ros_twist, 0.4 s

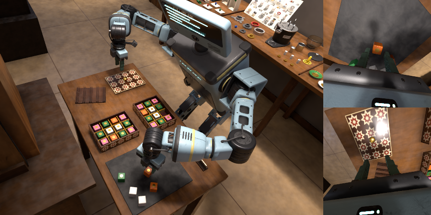R 413 -308 148, 1 0 -100, 3 100 0, 45. L 580 269 71, 0 -1 -100, -32 95 -1, 40. Base. Camera 880 624 968, -45 -50 -74, -82 57 11

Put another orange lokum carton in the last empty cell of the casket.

right_twist: {linear: {x: 0.000, y: 0.000, z: 0.000}, angular: {x: 0.00, y: 0.00, z: 0.00}}
right_gripper: {position: 0.045}
left_twist: {linear: {x: 0.000, y: 0.001, z: -0.049}, angular: {x: 0.00, y: 0.00, z: 0.02}}
left_gripper: {position: 0.037}
cmd_vel: {linear: {x: 0.000, y: 0.000}, angular: {z: 0.000}}
